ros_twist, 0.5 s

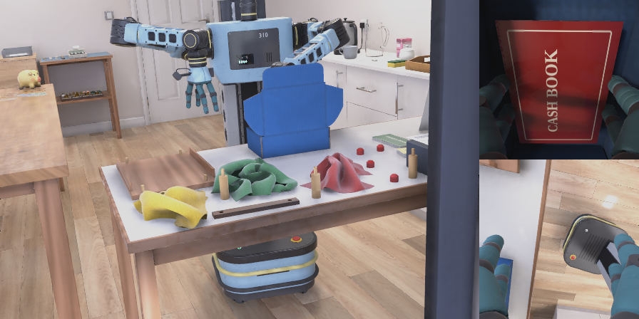R 392 -245 141, 0 0 -100, -93 -36 0, 112, tips 19 -66 131, 19 66 131, -19 66 131, -19 -66 131. L 531 7 26, 0 0 -100, 99 10 0, 99, tips 19 57 131, 19 -58 132, -19 -58 131, -19 57 132. Base. Camera 2247 -413 491, -95 14 -28, 17 98 -7

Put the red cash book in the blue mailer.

right_twist: {linear: {x: 0.000, y: 0.000, z: 0.000}, angular: {x: 0.00, y: 0.00, z: 0.00}}
right_gripper: {position: 0.112}
right_thumb: {thumb_x: 0.000, thumb_y: 0.000, thumb_z: 0.000}
right_index: {index_x: 0.000, index_y: 0.000, index_z: 0.000}
right_middle: {middle_x: 0.000, middle_y: 0.000, middle_z: 0.000}
right_ring: {ring_x: 0.000, ring_y: 0.000, ring_z: 0.000}
left_twist: {linear: {x: -0.001, y: 0.001, z: -0.003}, angular: {x: 0.00, y: 0.00, z: 0.00}}
left_gripper: {position: 0.084}
left_thumb: {thumb_x: 0.000, thumb_y: 0.000, thumb_z: 0.000}
left_index: {index_x: 0.000, index_y: 0.000, index_z: 0.000}
left_middle: {middle_x: 0.000, middle_y: 0.000, middle_z: 0.000}
left_ring: {ring_x: 0.000, ring_y: 0.000, ring_z: 0.000}
cmd_vel: {linear: {x: 0.000, y: 0.000}, angular: {z: 0.000}}
